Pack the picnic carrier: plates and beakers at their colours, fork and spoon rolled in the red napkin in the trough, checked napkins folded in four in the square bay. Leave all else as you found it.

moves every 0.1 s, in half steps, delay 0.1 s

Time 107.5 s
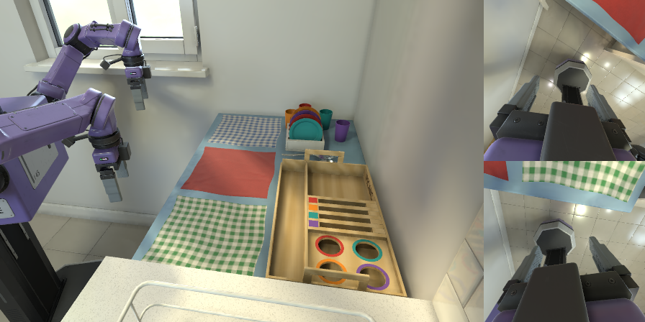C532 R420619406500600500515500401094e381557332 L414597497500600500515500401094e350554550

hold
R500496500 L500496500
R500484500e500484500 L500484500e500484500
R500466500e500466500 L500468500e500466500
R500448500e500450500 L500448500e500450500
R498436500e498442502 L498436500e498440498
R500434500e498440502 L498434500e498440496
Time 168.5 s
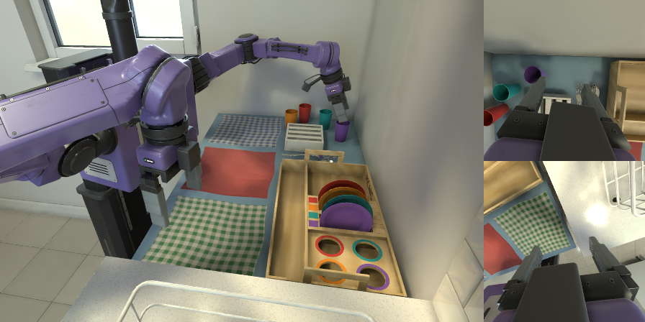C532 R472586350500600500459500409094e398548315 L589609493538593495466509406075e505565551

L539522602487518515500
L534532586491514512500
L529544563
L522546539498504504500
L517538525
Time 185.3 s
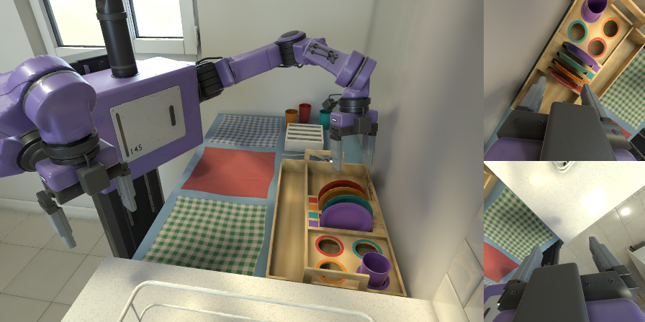C532 R442586339500600500435500424094e361548326 L566602403506596474403499474070e540555499

L504502630508468502500
L504502630508468502504
L506502630508468502500
L508502631506468502500
L510504629506466502500
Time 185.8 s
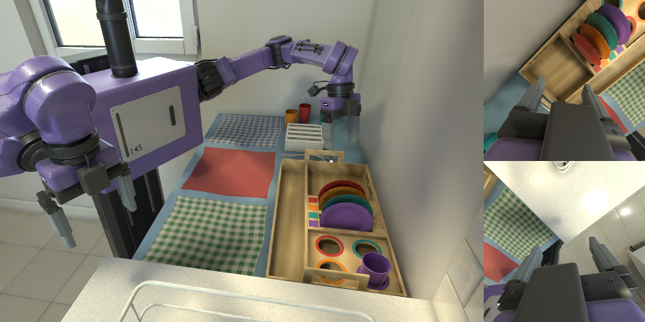C532 R442586339500600500435500424094e361548326 L566602430510597479412499453074e532562519

L512506629506466502500
L516510629504466502500
L518510629504464502500
L520512629502464500500
L522512629502464500500
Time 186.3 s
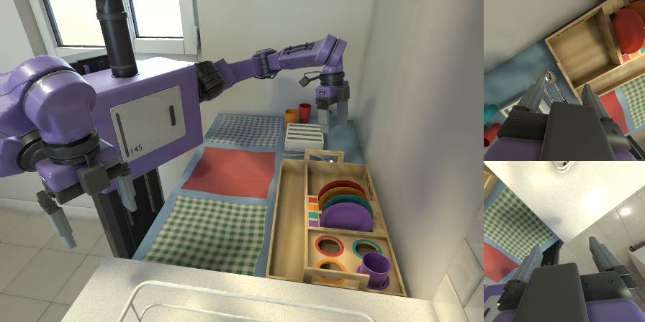C532 R442586339500600500435500424094e361548326 L569603456514598483425499434074e521576534

L524514629502464500500
L524514627502464502500
L524514627502464502500
L524514629502462500500
L524514629502464500500
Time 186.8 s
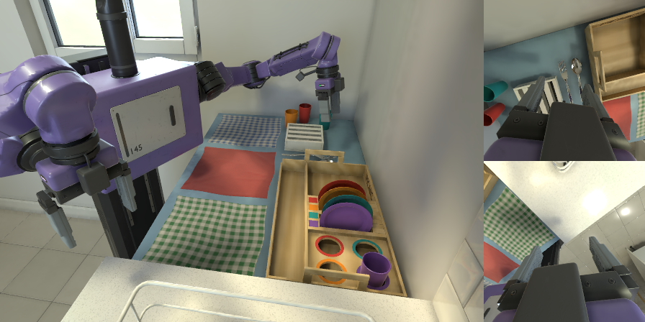C532 R442586339500600500435500424094e361548326 L573606481517598487444499417075e509588541

L524514629502464500500
L524514629502464500500
L524514629502464500500
L524512629502464500500
L524514627502464500500
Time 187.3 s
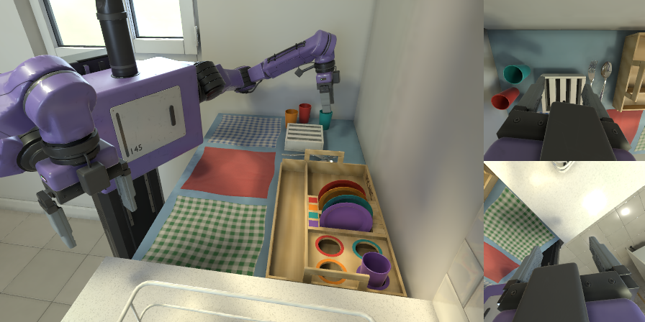C532 R442586339500600500435500424094e361548326 L578608507520598492466499406075e500593544

L524518623502466500500
L522526615502468500500e492516498
L524536593502478500500e498520494
L521546571e500526490
L520546547
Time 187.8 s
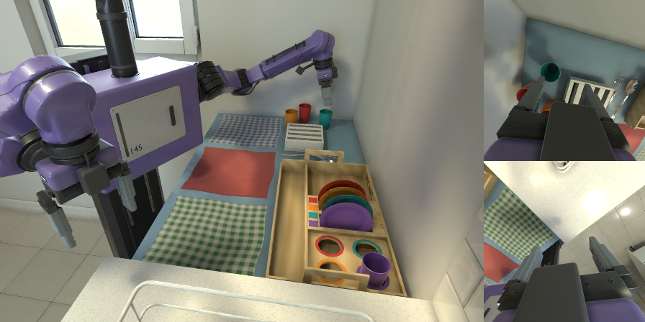C532 R442586339500600500435500424094e361548326 L583613532521598497489499401074e497597544

L514540533
hold
L504512510
hold
hold
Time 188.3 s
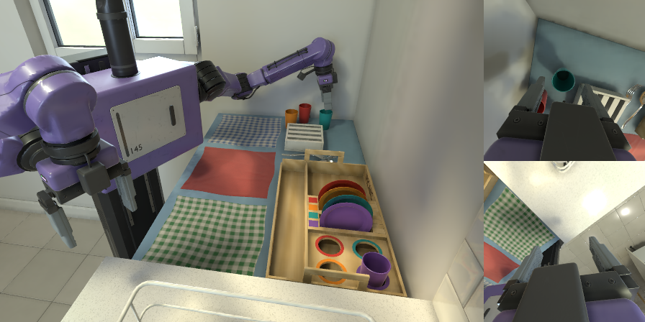C532 R442586339500600500435500424094e361548326 L586619538521598498490500401074e497600543

hold
L500510500
L502522500
L502538500
L504548500
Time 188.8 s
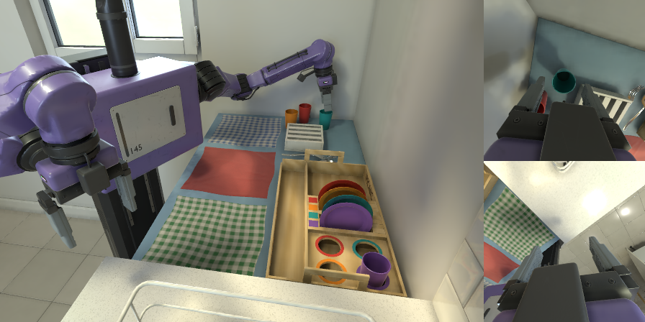C532 R442586339500600500435500424094e361548326 L586622538521598498490500401074e497600543

L502550500e494524492
L502544500e494524492
L500534500
L500526500
hold
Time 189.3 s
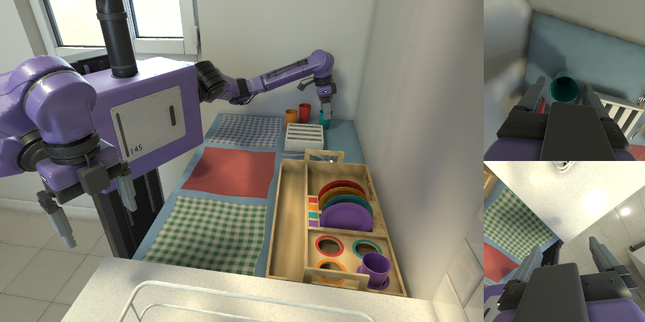C532 R442586339500600500435500424094e361548326 L586631538521598498490500401074e496605542

hold
hold
hold
L500500500500500500496
hold
L500500500500500500496
